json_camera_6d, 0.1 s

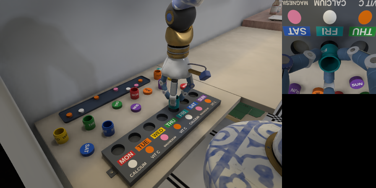R 110 14 566, 5 83 56, -97 17 -16, 29, tips 0 -21 146, 20 11 146, -20 12 146. Base. Camera 395, -5 -83 -56
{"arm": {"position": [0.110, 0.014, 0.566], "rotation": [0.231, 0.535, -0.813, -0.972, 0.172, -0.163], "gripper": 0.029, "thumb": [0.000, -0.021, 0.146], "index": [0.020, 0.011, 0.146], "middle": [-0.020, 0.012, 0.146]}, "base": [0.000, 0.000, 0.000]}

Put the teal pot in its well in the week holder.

{"arm": {"position": [0.112, 0.021, 0.570], "rotation": [0.231, 0.534, -0.813, -0.971, 0.173, -0.163], "gripper": 0.014, "thumb": [0.000, -0.009, 0.141], "index": [0.004, 0.002, 0.138], "middle": [-0.005, 0.003, 0.139]}, "base": [0.000, 0.000, 0.000]}
